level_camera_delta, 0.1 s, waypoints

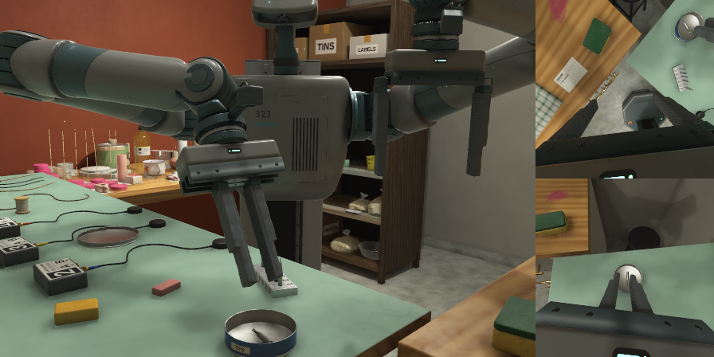R -7 211 543, 29 83 -48, -88 3 -47, 23. L 235 105 696, 0 100 0, -100 0 -3, 128. Camera 1184, 0 17 98, 100 -1 0

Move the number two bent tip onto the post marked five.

R508486543521506511504 L500500500500500500500
